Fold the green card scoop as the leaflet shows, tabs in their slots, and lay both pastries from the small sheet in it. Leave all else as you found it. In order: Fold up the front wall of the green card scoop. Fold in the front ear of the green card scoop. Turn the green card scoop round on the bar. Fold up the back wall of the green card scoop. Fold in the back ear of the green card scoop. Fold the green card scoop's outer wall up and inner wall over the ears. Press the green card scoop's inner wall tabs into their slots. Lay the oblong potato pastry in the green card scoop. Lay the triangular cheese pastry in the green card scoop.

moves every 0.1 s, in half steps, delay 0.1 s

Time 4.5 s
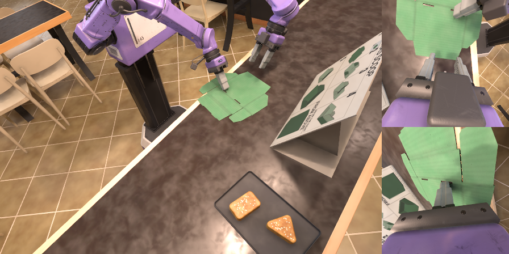C552 R511663417532581450458559569000e437562422 L545649433457587474448500585050e525576514

R468510512
hold
hold
hold
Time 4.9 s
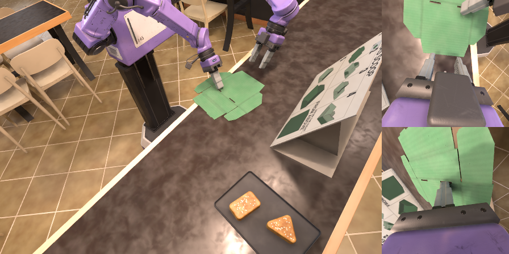C552 R507663419531581451458558569000e435559423 L545649433457587474448500585050e525576514

R496496507 L490508491
R494482517 L482518483500498500500
R489468536501498502500 L469536476
R480460555 L464548472500496500500
R467470570500496500500e484472531 L464560472500496500500
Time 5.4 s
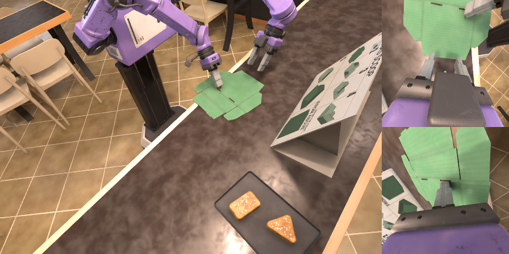C552 R506661421530582451457558570000e434557424 L543652430457587474447500585050e525577512

R459482578e490482522 L471566478500494500500
R455500579500496500500e500496515 L481560485
R456512575e509508506 L490548491
R460528566e518520501 L497528495
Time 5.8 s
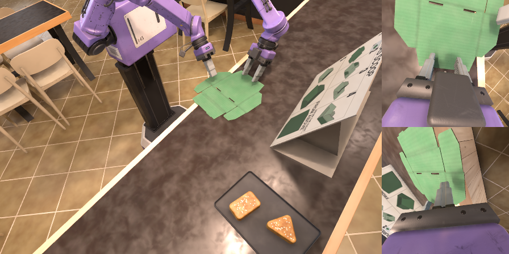C552 R500657434532582452456558569000e432554428 L538662426458587473445499584050e525580509

R470540552500498502500e528534495 L496524499500498500500
R485552525e533544484
R501556502e532552471
R515548481e525554459
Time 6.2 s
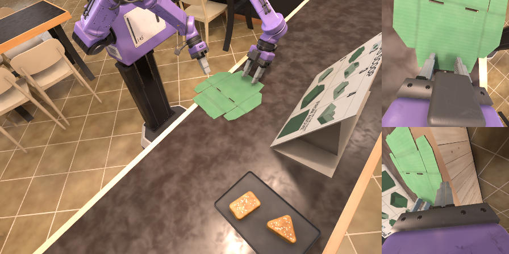C552 R494663444532582452455558568000e436558427 L538663426459587472445501583050e525581508

R525534467e515542458
R523504467 L497524497
R517476475
R515454481
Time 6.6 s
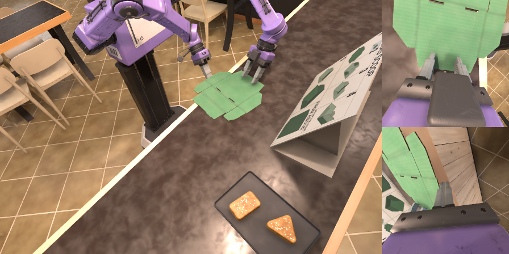C552 R496669440531582452455558568000e439566421 L538663426459587472445500583050e525581508

R522446477 L496524499
R533448469500500498500e477484476
R543454462e482492475
R551466453504500501500e488498476
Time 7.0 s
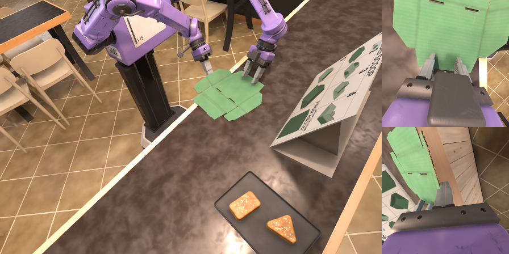C552 R498661437532582452454557568000e436562418 L538663426459587472444501583050e525581508

R554478450507500504500
R554492450514500510500
R549506455521500514500
R537522460527500517500
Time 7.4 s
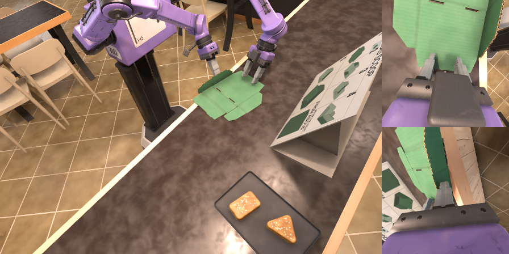C552 R506656430529584455453554570000e434563413 L538663426459587472444500583050e525581508

R527530466528500518500
R519530476525500517500
R513526483519500513500
R512524485
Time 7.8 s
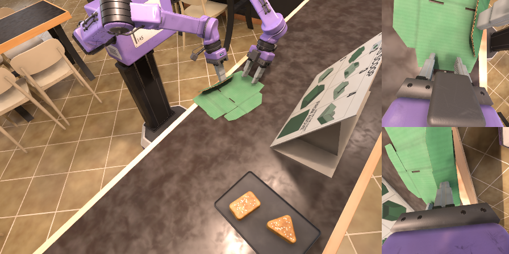C552 R510659425520593469448537577000e434570405 L538663426459587472444501583050e525581508

R510520486505500503500
R509518488
hold
hold
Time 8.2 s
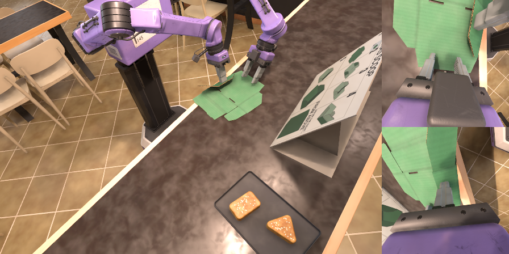C552 R510660425518595474447531579000e434573404 L538663426459587471444501583049e525581508

hold
hold
hold
hold
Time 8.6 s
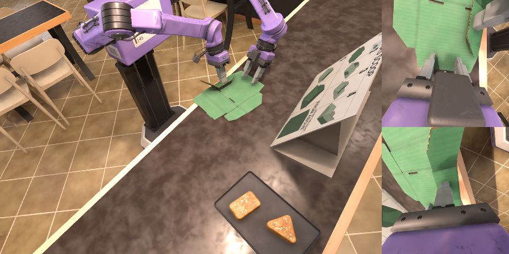C552 R511661424518595474447531579000e434573404 L538663426459587471444501583049e525581508

hold
R492490500493496494500e490484499
R475474508485494488500e478460505
R452470527475494483500e475436525
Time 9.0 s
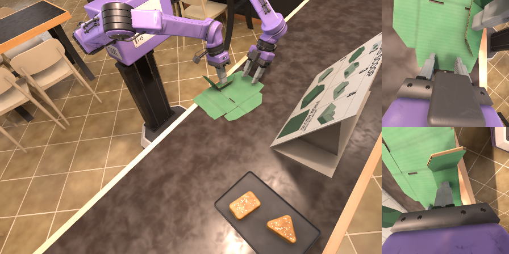C552 R511661424518595474447532578000e434573403 L538663426459587472444500583049e525581508

R429480542472496480500e480428546
R410506530e475438533
R398526505493500496500e467460502 L496522499
R403536469507500506500e451484456 L496520499
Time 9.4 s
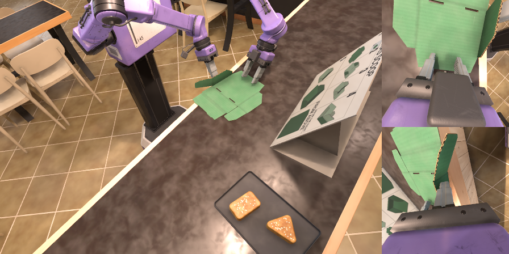C552 R500657430529587461449549571000e430562408 L538663426459587471444500583049e525581508

R420532440517500513500e439506424
R465518421529500516500e430530401
R512506414537498516500e435552399
R552500425543498511500e454566414
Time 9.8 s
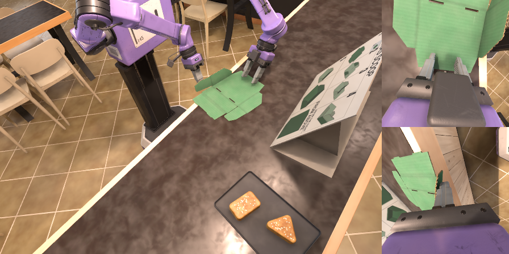C552 R486662423525591467447541574000e420561398 L538663426459587472444500583049e525580509

R574496445546496508500e480576435
R587496475548496506500
R593498501546496506500
R584502526544496505500
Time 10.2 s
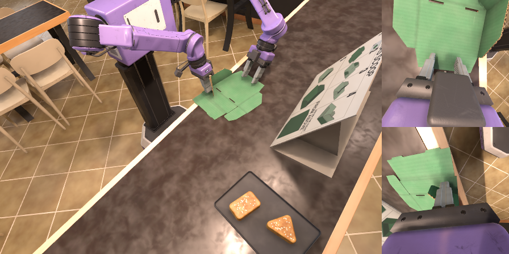C552 R496661413520598493443517581000e415573386 L538663426459587472444500583049e525580509

R571506545540496504500
R549510558532496502500
R532512562521498497500e527530509
R517512556e515518506
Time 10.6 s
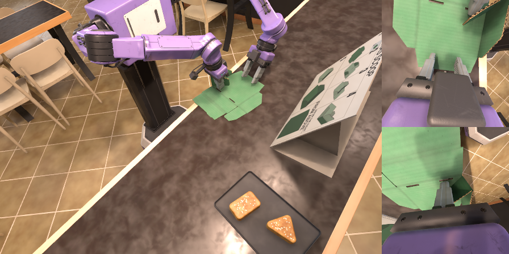C552 R508661419517597517441496581000e422583386 L538663426459587472444500583049e525580509

R506506534e507506504
R493500486495500503500e496494499
R483492438485500509500e485484494
R463488418478500515500
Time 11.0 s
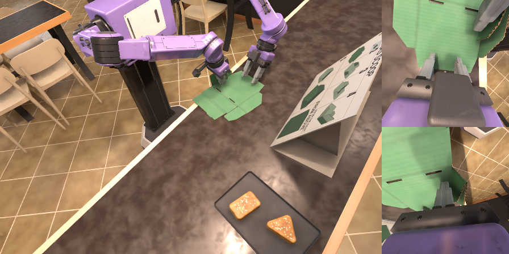C552 R509662426518596520441494580000e424585387 L538663426459587472444500583049e525580509

R446484428475500516500 L496516499502502499500
R443478448480498515500 L493498502506502493500
R445472463485494511500 L486474507512500487500
R438462468489488510500 L469444517518500478500
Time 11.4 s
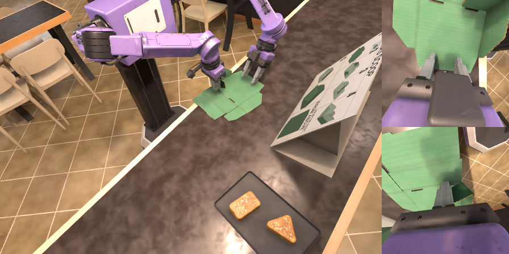C552 R502660414510599508441499581000e420579386 L537663426460587473444500583050e524580508

R421454469492482508500e440468478 L451418529523498469500
R406450472491480510500e428470475 L425420541525498465500
R403456475491480510500 L408440544526496461500
R416466480494484509500 L398476534526496461500
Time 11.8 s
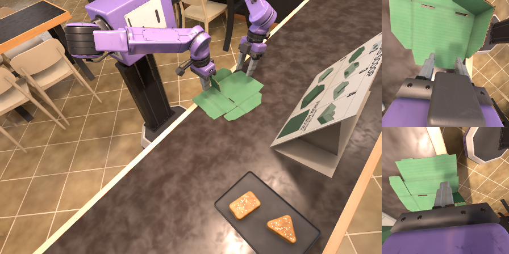C552 R490653409505600503434501576000e410573383 L530652430474595483443500582050e516563509

R438478486496488507500 L398508519526496463500
R463488492 L415538503522498471500
R483496496 L436556492515500481500
L464556489509500490500
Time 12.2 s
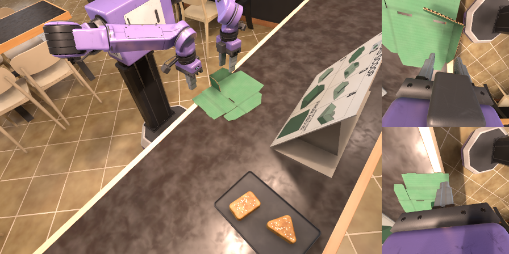C552 R478648406501600500429501570000e401570381 L513651434496600496441501581050e498550503

L486546492503500497460
L497526497500500500460
L500512500500500500460
L498510500500500500485
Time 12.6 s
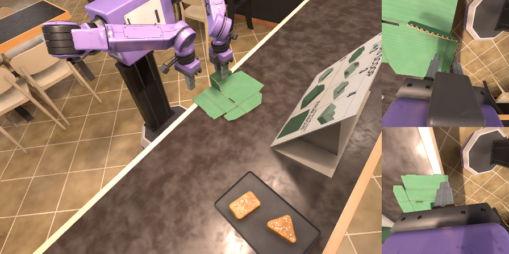C552 R478648406500600500428500570000e400570381 L509659433500600500441500581014e494551497

hold
hold
L497514503
hold
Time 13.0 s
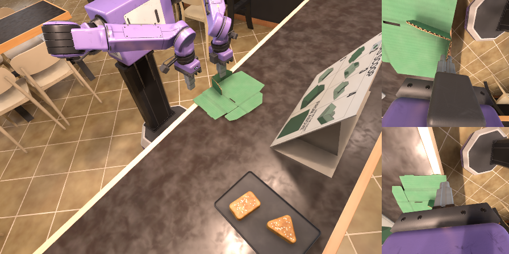C552 R477648406500600500428500570000e400570381 L509658432501600499441502581002e494551497

hold
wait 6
L501512513503512503500
R502502499500498500500 L507510520503524503500
R501504502501492496500 L520508534503546503500
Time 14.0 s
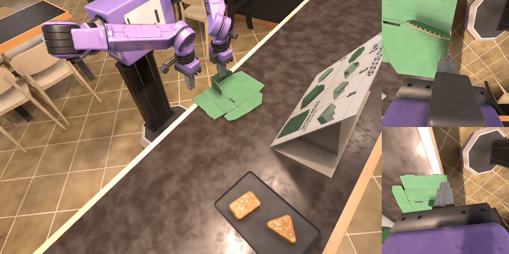C552 R477648406500600500428500570000e400570381 L509658432501600499444501583002e494551497

R503506511502482490500 L534508544502564500500
R501508519504470485500 L544508546502578500500
R500512523504462478500 L549508544502582500500
R500512525502456476500e463536474 L553508536502584500500
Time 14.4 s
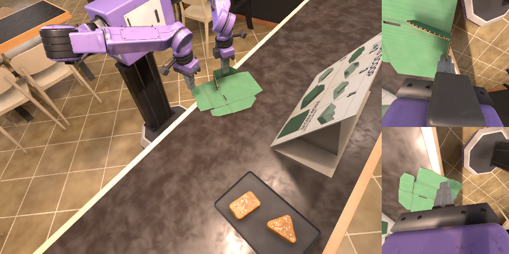C552 R477649408506600502421504561000e398571380 L514658439500600499477501597002e501552503

R501514527503454474500 L557508527502584500500
R501514527501454473500 L559508519502584500500
R501514527499456471500 L561508512502584500500
R501514527497456470500 L561508505500584500500
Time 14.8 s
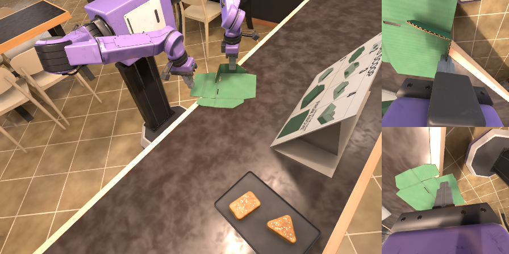C552 R477651412521598506409517538000e392577376 L523658443500600500525500597002e510556511

R501514527497456470500 L559508497500584500500
R499514527495456472500 L559508488500584500500
R499514527493458469500 L556508481500584500500
R499514527491458469500e468540490 L552508474500584500500
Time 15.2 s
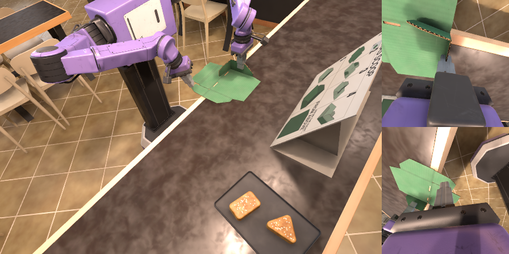C552 R477653417535593511407533513000e386583373 L533658442500600500568500574002e518563514

R501514527490460468500e470540490 L545510468500580500500
R500512525487462470500e473534493 L533510469500566500500
R500512523489466472500e473530493 L523512475500550500500
R499510518490472477500 L514512485500530500500
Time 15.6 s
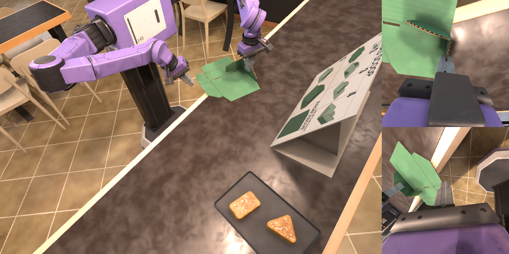C552 R477655421548586514414550489000e381589371 L539658437500600500592500539002e522571513

R500508515492478482500 L508514494500516498540
R502506509495486488500 L505514497500506500540
L504512499500502500533
hold
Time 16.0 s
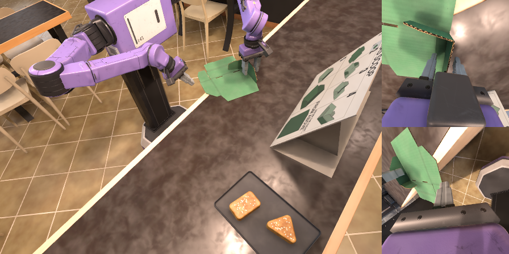C552 R477657424555582517422557476000e378593371 L541660435500600500595500530043e523574511

hold
hold
hold
L500500500
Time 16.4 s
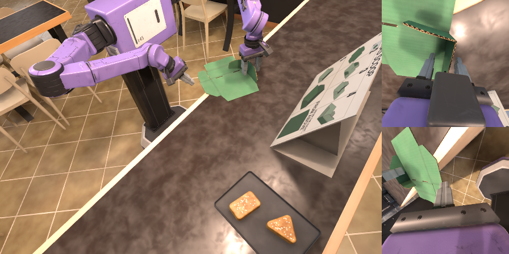C552 R477656424555582517422558476000e378593371 L541660435500600500595500530050e523574511

hold
hold
hold
hold
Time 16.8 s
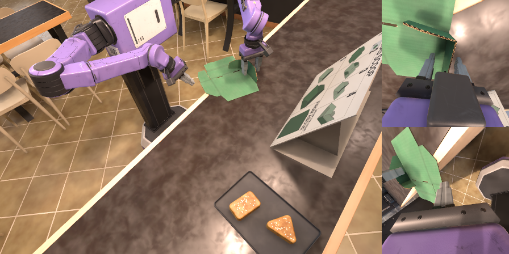C552 R477657424555582517422558476000e378593371 L541660435500600500595500530050e523574511

L500488500
L499474498
L494454490500490502500
L490444483499476506500
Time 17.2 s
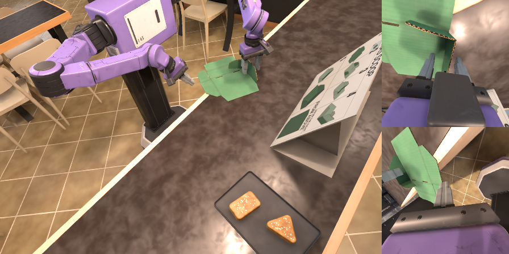C552 R477657424555582517422558476000e378593371 L541657435500600500595500530050e523573512

L484444473498450516500
L480450464498422524500
L473466452500404531500
L468482446504398534500
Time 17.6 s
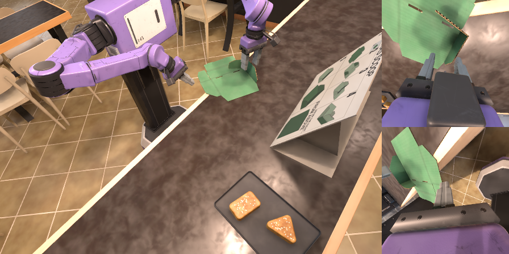C552 R477657424555582517422558476000e378593371 L538648430491600497581509558050e520570510

L465502443509396537500
L465518445513398538500
L467534450517398539500
L470544457521400540500
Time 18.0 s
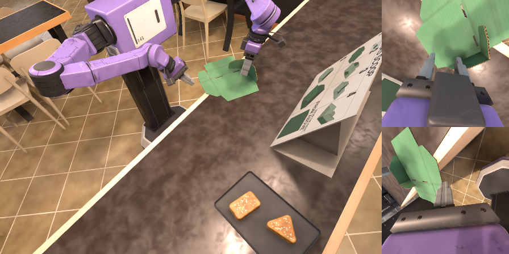C552 R477657424555582517422558476000e378593371 L532649421473596492530516594050e518572502

R506510501 L473550468525408539500
R511520505500498500500 L479552476523420537500
R519534507500496500500 L487556486518446525500
R523542506 L493558494
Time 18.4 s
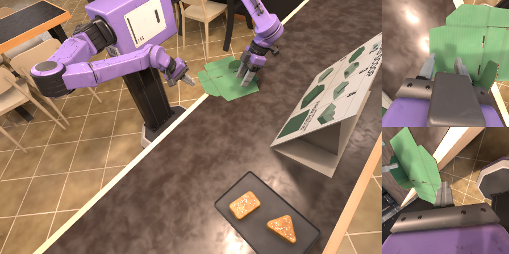C552 R478659424555582517422558476000e379593371 L527657416457589486476503597050e517580496

R523550508 L498554500
R521552507500498500500 L500544500
R528546511e539528500 L500528500
R537532509e545520503 L500528502500500500500
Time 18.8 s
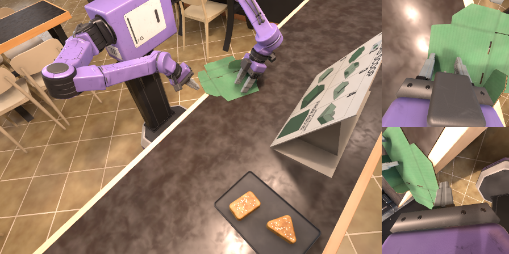C552 R482667426555582518422558474000e386596370 L527663415455588485468500595050e518585494

R537506508
R530476506
R524454504
R528444503
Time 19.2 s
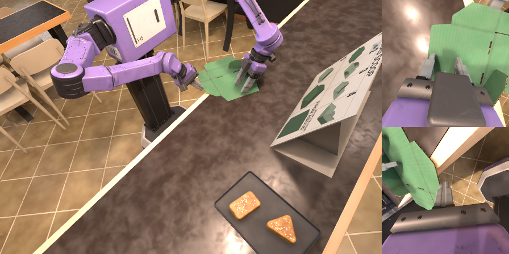C552 R486667427554582518422557474000e392597371 L527663415455588485468500595050e518585494

R542448505
R557454504
R569466503499500504500e556482516
R574478502498500508500
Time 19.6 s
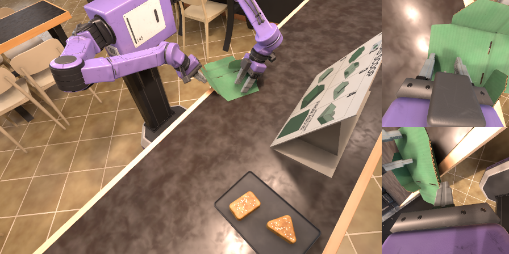C552 R492658428554582518422557474000e395592372 L527663415456588485468500595050e518586494

R571494504494502517500
R565508504492502525500
R554520508488502530500
R542528507488500530500
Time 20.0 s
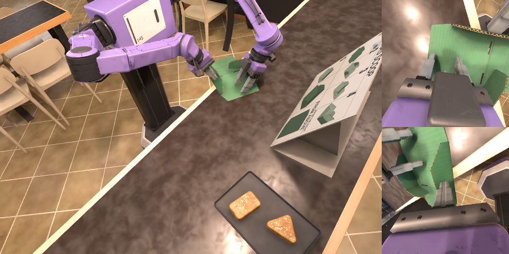C552 R503657430545588515416548472000e408589377 L527663415455588485468500595050e518586494

R530530504491500527500
R522526502493500521500
R518524501497500514500
hold
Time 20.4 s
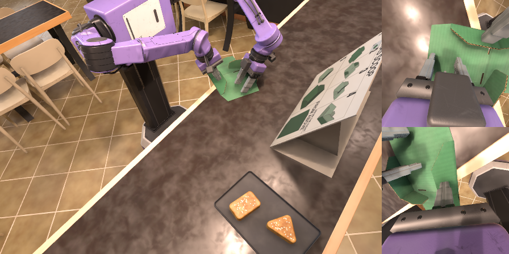C552 R506660430531594510410533470000e419587383 L527663415456589485468501595050e518586494

R515518500
hold
hold
hold
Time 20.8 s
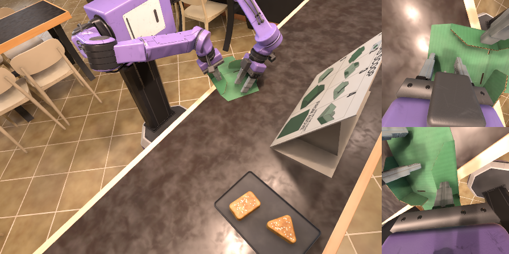C552 R506661431530595510410531470000e421587384 L527663415456589485468500595050e518586494

hold
hold
hold
hold
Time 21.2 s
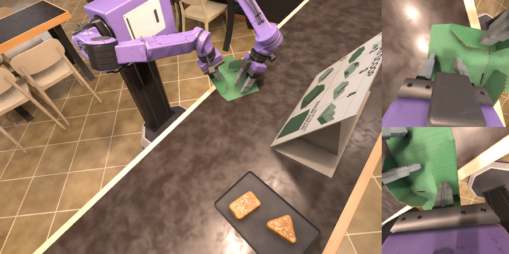C552 R506661431529595510410531470000e421587384 L527663415456588485468500595050e518586494

R501488496502500490500
R487472495507500481500e452496471
R457468491509500471500e414500451 L500526502
R427480496512500468500e389508442 L500524502
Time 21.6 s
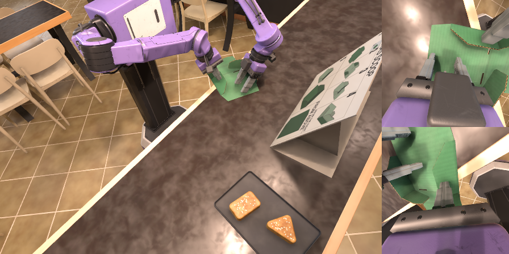C552 R505659431535593512412537471000e419586383 L527663415455588485468500595050e518586494

R410504520e408508456 L500522502
R412526552504500491500e454502480 L500520502
R436534581498500508500e522490512
R468532593493500521500e573476537
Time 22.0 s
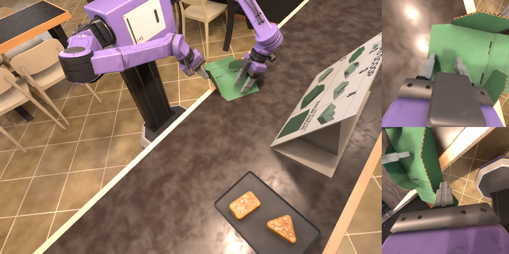C552 R491659435546587515417549472000e404587375 L527663415455588485468500595050e518585494

R516518583484502529500e614466569
R559506561477502533500e631464594
R585498530471504534500e624470604
R590494503467504533500e605478604
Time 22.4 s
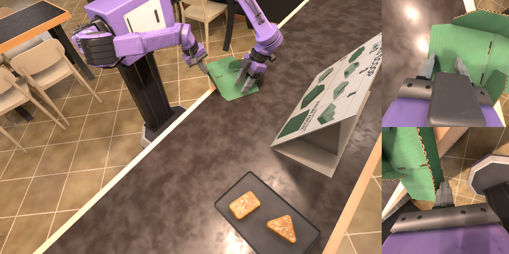C552 R494662448532595506410532470000e420583385 L527663415455588485468500595050e518585494

R584494472467504531500e584492592
R574496447465504530500e564500579
R551500429468504529500
R531504421471504525500
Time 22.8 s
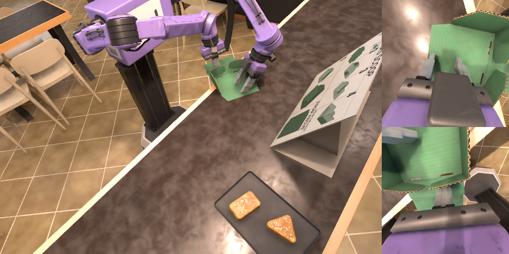C552 R507661443513598486406508468000e436580401 L527663415455588485468500595050e518585494

R507508423477504519500
R493510430481502510500
R485510445
R484508465496500501500
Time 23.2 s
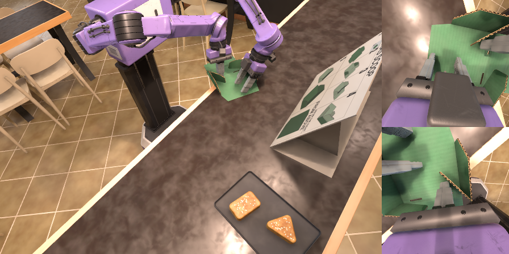C552 R508662431502596473405494470000e439581406 L527663415455588485468500595050e518585494

R503500513506500500500e499506496
R520494559517500498500e512512511 L500518500
R515488586527500499500e510512509 L500514500
R495482585531498500500e498506493 L500504502
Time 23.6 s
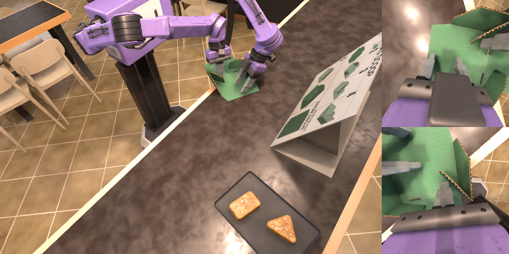C552 R508662434503597477405496469000e439581404 L527663415455588485468500595050e518585494

R480464563532498498500 L507480506498500500500
R475442533528498495500 L515450514497500497500
R475420500529500493500 L531422533491498496500
R474410473529500491500 L542412554489498495500
